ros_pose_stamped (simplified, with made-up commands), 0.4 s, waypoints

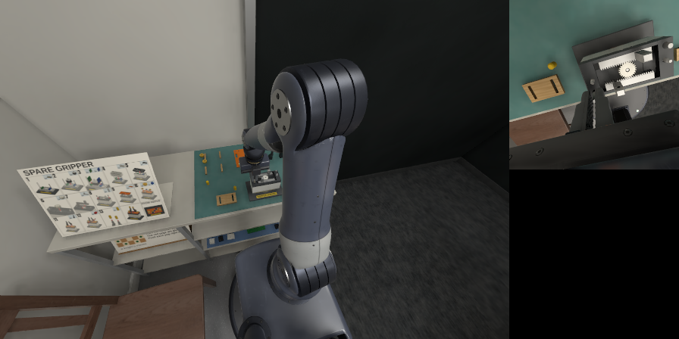R 423 52 140, 0 0 -100, -1 -100 0, 7. Base. Head -13 52. Camera 14 151 732, 60 -15 -79, -23 -97 1
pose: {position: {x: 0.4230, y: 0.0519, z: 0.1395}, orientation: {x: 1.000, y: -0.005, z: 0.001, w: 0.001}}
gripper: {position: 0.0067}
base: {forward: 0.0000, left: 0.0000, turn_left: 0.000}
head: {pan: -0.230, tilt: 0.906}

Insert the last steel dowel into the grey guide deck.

pose: {position: {x: 0.4232, y: 0.0516, z: 0.1314}, orientation: {x: 1.000, y: -0.005, z: 0.005, w: -0.001}}
gripper: {position: 0.0000}
base: {forward: 0.0001, left: 0.0002, turn_left: 0.000}
